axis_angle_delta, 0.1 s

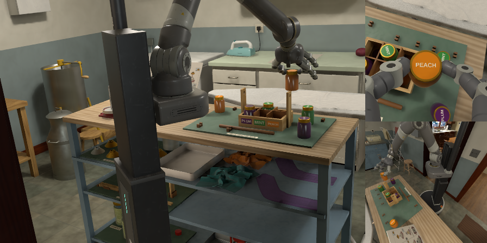R 646 100 276, 49 51 -71, 73 -68 2, 40, tips 0 -33 175, 30 95 176, 0 30 177, -30 94 176. Base. Camera -438 -1302 645, 35 88 -31, 91 -40 -8

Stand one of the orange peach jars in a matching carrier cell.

position: -1.8 2.2 0.0; rotation: 0.00 0.00 -1.00 7.0; gripper: 2.6; thumb: 0.0 2.0 -0.6; index: 0.0 0.0 0.0; middle: 0.0 -3.0 -1.1; ring: 0.0 0.0 0.1
base: 0.0 0.0 0.0
